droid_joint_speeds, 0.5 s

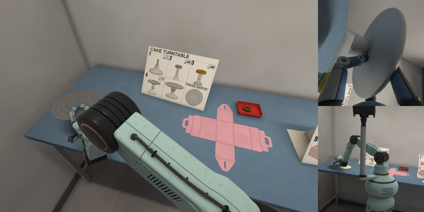R joints -38 59 95 27 -79 -12, 638 368 169, 97 18 13, -13 -3 99, 0, tips 0 -14 144, 4 1 145, -5 1 145. Torso joints 315. Base. Head -20 47. Camera 45 183 708, 64 -23 -73, -34 -94 0

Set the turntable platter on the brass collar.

[0.23, -0.20, 0.51, -0.22, -0.40, 0.19, 0.76, 0.000, 0.000, 0.000, 0.000, 0.000, 0.000, 0.000, 0.000, 0.000, 0.000, 0.000, 0.000, 0.000, 0.00, 0.00]
